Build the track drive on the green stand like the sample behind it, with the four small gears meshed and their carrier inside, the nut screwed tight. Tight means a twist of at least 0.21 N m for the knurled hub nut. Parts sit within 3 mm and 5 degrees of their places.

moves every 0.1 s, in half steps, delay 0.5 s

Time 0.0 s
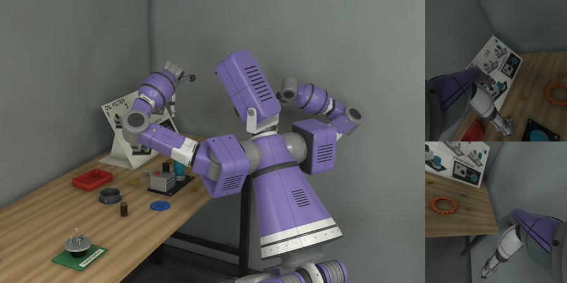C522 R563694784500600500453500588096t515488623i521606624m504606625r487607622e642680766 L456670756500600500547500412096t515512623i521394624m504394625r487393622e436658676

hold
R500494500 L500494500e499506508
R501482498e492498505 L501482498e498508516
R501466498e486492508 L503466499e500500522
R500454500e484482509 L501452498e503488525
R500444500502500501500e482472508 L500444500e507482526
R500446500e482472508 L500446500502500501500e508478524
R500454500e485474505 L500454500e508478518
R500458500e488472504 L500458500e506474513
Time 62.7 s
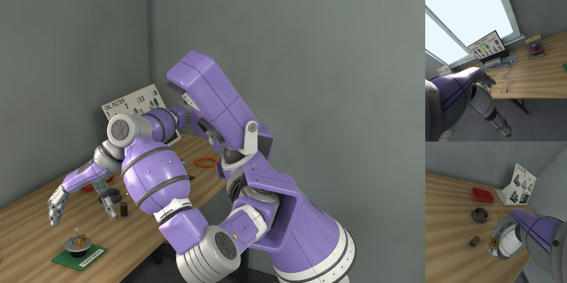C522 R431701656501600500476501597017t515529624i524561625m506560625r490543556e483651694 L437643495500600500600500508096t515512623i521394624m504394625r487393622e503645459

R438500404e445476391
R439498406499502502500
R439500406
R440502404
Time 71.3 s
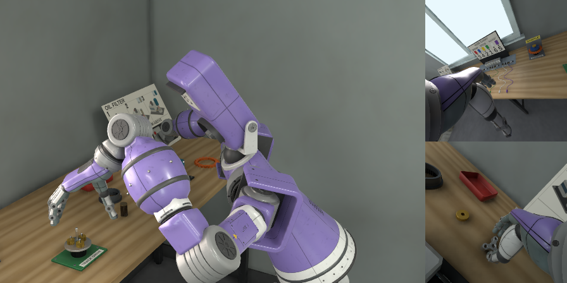C522 R435734752500600500403500524046t515516624i524577626m506577625r490540566e513661705 L437643495500600500600500508096t515512623i521394624m504394625r487393622e503645459

Rt500505500m500495500
Rt500505500i500494500m500495500
Rt500504500i500494500m500495500
Rt500504500i500494500m500495500
Rt500504500i500494500m500495500
Rt500499500m500499500
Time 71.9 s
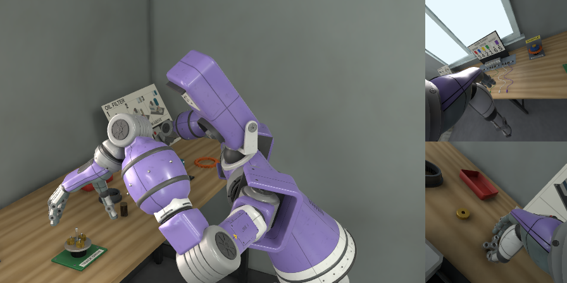C522 R435735752500600500403500524042t515518624i524575626m506574625r490540566e512661705 L437643495500600500600500508096t515512623i521394624m504394625r487393622e503645459

Rt500507499i499497499m500498499
Rt501514497i499495498m500495498r500500497
R500498500t502520495i498493497m500493497
R498482499t502518495m500493497r500500497
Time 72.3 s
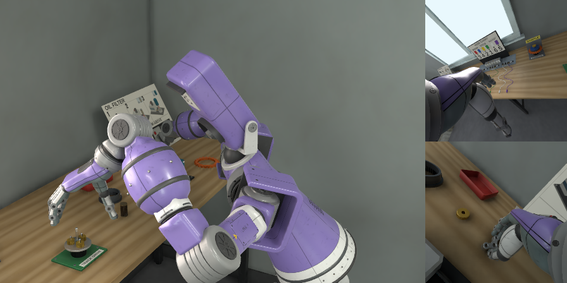C522 R435735752500600500403500524031t515522625i524568626m506569625r490540566e512661705 L437643495500600500600500508096t515512623i521394624m504394625r487393622e503645459

R498460499i498491498m500491497r500500497
R500432500500498500500t501513497i499492498m500492497
R502412501t501510498i499493499m500493498r500500497
R500396500498496499500t501512498i499493498r500501497
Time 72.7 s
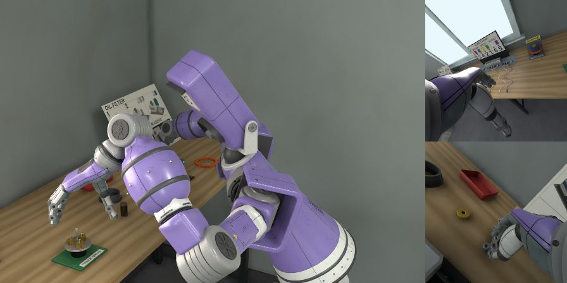C522 R435735752500600500403500524028t515523624i524566625m506567625r490540565e512661705 L437643495500600500600500508096t515512623i521394624m504394625r487393622e503645459

R498392493498496499500t501514497i498492498m500492498
R492404469500496500500t501517496i498492498r500501497
R486424441500494500500i498492498m500492497r500501498
R480454413500494500500
